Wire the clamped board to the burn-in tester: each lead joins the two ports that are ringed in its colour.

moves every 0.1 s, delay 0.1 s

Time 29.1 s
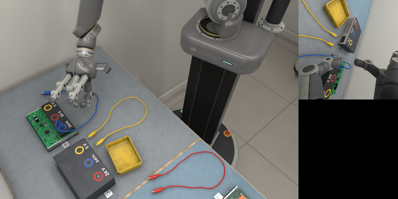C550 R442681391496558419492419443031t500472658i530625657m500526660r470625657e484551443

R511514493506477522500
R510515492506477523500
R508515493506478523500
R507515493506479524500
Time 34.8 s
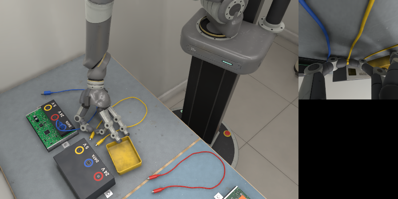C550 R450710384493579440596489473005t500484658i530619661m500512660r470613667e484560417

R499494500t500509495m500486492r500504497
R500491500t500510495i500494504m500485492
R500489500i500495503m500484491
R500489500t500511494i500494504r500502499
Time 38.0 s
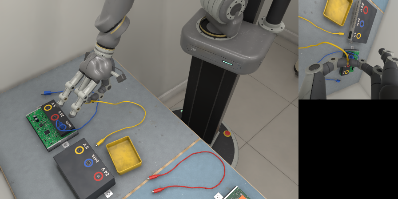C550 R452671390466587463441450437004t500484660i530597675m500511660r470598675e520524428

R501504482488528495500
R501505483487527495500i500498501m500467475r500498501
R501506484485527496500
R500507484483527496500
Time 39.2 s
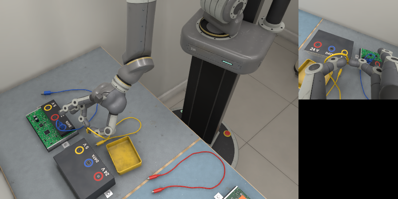C550 R452681367439564454431485570003t500484660i530594676m500511660r470595676e506539409

R500507492484512496500
R500504496489507498500
R500502498494503499500t500525481
Rt500522484i500497501m500470478r500497501
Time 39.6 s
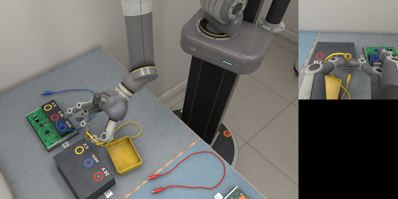C550 R452683365435558451440501580003t500484660i530594676m500511660r470595676e500544410

Rt500519487i500493503m500474483r500494502
Rt500516489i500493503m500479487r500493503
Rt500514491i500498501m500482490r500497501
Ri500502499r500502499
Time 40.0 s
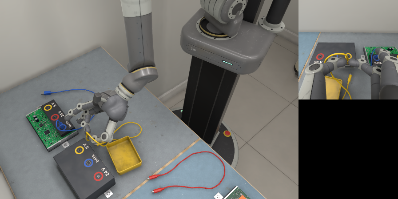C550 R452683365435558451440501580003t500484660i530588679m500511660r470589679e499545410

Ri500504498r500504498
hold
Ri500503499m500481489r500503499
R497501498
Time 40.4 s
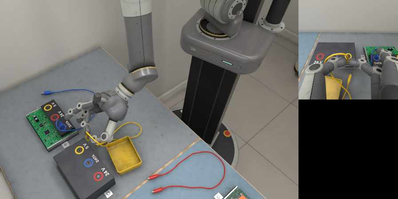C550 R452683365435558451440501580003t500484660i530592677m500511661r470592677e499545410

R492502495500500499500
R486503492499500497500
R482505490499500496500
R484507491499500496500t500516489i500501500m500479486r500501500
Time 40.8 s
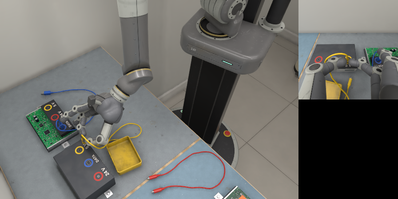C550 R448684362437560450440504580003t500484660i530594677m500511661r470594677e498545410

R489510493t500518488m500475484
R494511496500500499500t500519487m500474482
R498511499t500516489i500497501m500478486r500497501
R500507500t500514490i500498501m500481488
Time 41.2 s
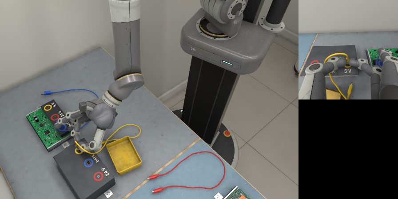C550 R444689359439561450440506580003t500484660i530595677m500511661r470595676e495549410

Rt500515490i500499500r500499500
Rt500517488i500501499m500477485r500501499
Rt500519487m500474482r500502499
Rt500522484m500470478
R500503501t500525482i500501500m500467474
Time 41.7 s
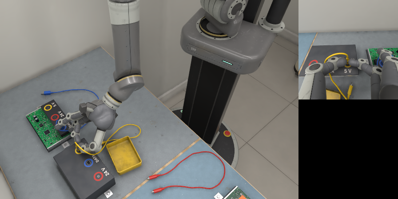C550 R444690359439561450440506580003t500484660i530594676m500511661r470594676e494550409

R500506500t500526480m500465471
R500508501m500465472
R500508501e498506495
R500507501
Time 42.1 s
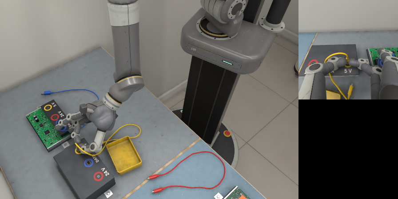C550 R444691359439561450440506580003t500484661i530595676m500510660r470594676e494551409

R500507501
hold
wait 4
R499509500
R499510500
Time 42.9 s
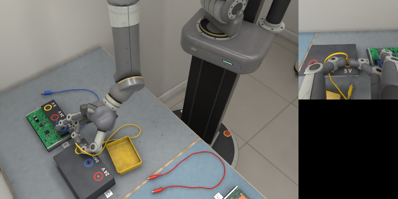C550 R444691359439560449440506580003t500484661i530594676m500511660r470594676e494552408

hold
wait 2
R500505501t500524482i500503499m500468476r500503499
R500501501t500512490i500515492m500483488r500514493
R500500500t500498497i500517491m500503497r500521488
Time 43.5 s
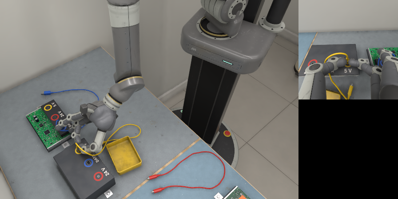C550 R444691359439561450440506580003t500484661i530597676m500510660r470596676e494551409

R500500500t500493499i500519488m500511500
Rt500492499i500518487m500512501r500516489
Rt500494499i500516486r500512491
Rt500496499i500516486m500503501
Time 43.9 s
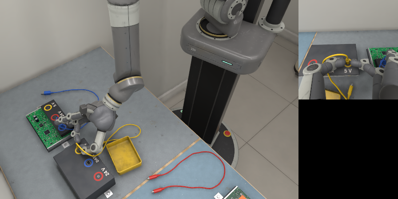C550 R444691359439561450440506580019t500478659i530618663m500520660r470619662e494551408

Rt500498499i500512488
Ri500509491
Ri500502498r500502498
Ri500497503
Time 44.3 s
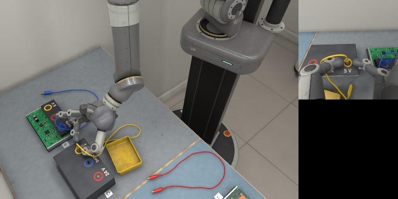C550 R444691359439561450440506580022t500476657i530629652m500521660r470623659e494551408

R501499500t500493500i500495505m500506500
R502498502t500491500i500495505
R504495504t500491500
R507492509
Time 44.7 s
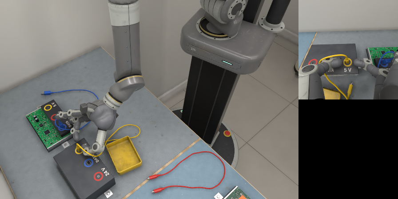C550 R445690360439561450440506580034t500469657i530625656m500527660r470623659e495550409

R507489514500499500500
R506487521502498500500t500498501
R501487526506495501500t500500501
R497490528512490503500t500503501
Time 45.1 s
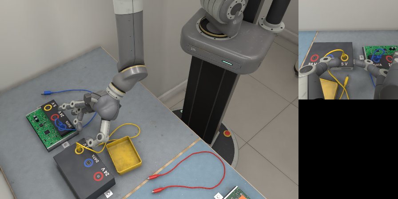C550 R447685369440563450437502578038t500466657i530625657m500527660r470623659e498543415

R492493529516485504500t500504500
R488494529520481504500
R486495528522479504500t500502500
R485497526521477504500
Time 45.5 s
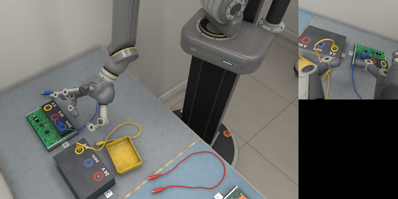C550 R442682382448572454420478555034t500470658i530625657m500527660r470623659e503537420

R484499526521476504500
R482500527520475505500e501497509
R482501526519474505500
R482502525518474506500
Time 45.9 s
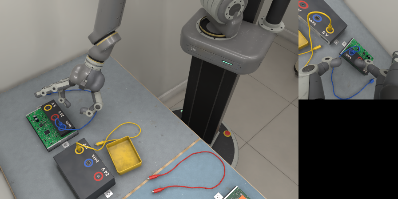C550 R436682392458581459409461518034t500470658i530625657m500527660r470623659e503535424

R481502525516474506500
R481503524515473506500
R480504523514472507500
R480505523513472508500
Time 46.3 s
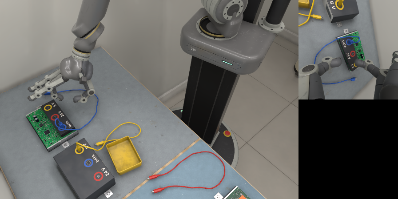C550 R426684404466587464419453465034t500470658i530625657m500527660r470623659e498538429

R481506523512472509500
R481506523511472510500
R480506523511473511500
R479507521510473513500e486513504
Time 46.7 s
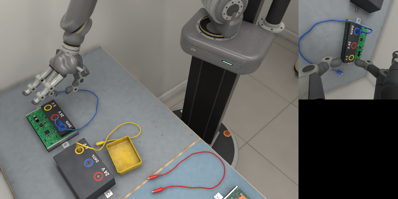C550 R417686414468588465450452427034t500470658i530625657m500527660r470623659e493543431

R480508521509473514500
R480509521509473514500
R479509522508473515500
R479510520508474516500
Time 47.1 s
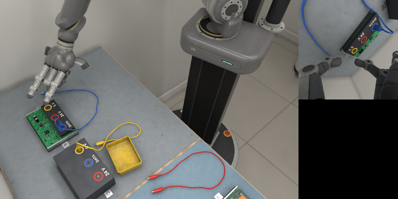C550 R409690422465586462490457410034t500470658i530625657m500527660r470623659e488548433

R479512519508475518500
R480514518509475519500
R481515516509477518500
R484516512508480517500
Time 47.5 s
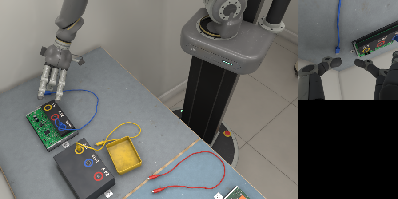C550 R399695430459581458535471411034t500470658i530625657m500527660r470623659e481556440

R488515507506483515500
R494511503504489510500
R497506500503494506500
hold
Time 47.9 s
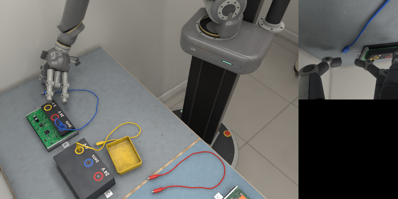C550 R395701433454576454558487420034t500470658i530625657m500527660r470623659e476564443

hold
R501500500500500500500
hold
R500500500
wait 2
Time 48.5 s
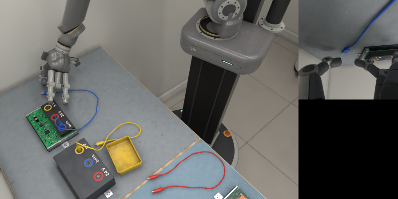C550 R395701433453576454559488420034t500470658i530625657m500527660r470623659e475565443

R499505500
R497510500
R497514500
R498516501
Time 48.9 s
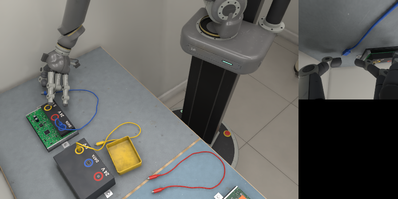C550 R394704433454576454559488420034t500470658i530625657m500527660r470623659e474567443

R499515501
R500513500
R500507499
hold
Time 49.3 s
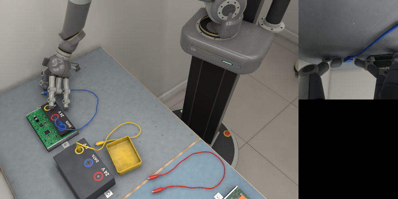C550 R393709433453576454559489420033t500471657i530625657m500527660r470623659e472572444

R501504499
hold
Rt500502502m500495500r500502498
R502504499t500503501
Rt500503501m500494499
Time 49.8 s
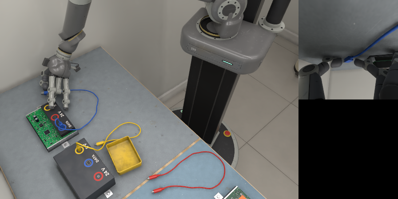C550 R393709433453576455559489420029t500472657i530625657m500524660r470622659e472572443

Rt500503501m500494500
Rt500503501m500495500
Rt500504501m500495500
R502505497t500504500m500495499
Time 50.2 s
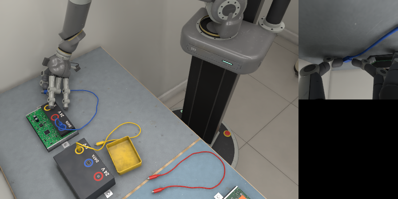C550 R393709433453576455559490420021t500474658i530625657m500518660r470622660e472572444

Rt500505500m500495500
Rt500503498i500499501m500494497
Rt500511494i500494505m500482489r500499500
Rt500518490i500493506m500473480r500496503
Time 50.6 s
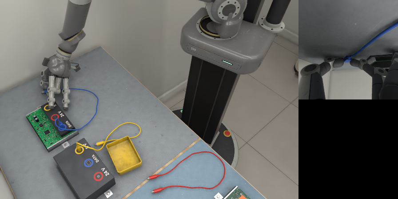C550 R393710433453576455559489420013t500476657i530624657m500513659r470622660e472572444

Rt500520489i500493506m500474481r500493506
Rt500522488i500492506m500472481r500493506
Rt500523487i500492506r500493505
Ri500492506m500471480r500492505
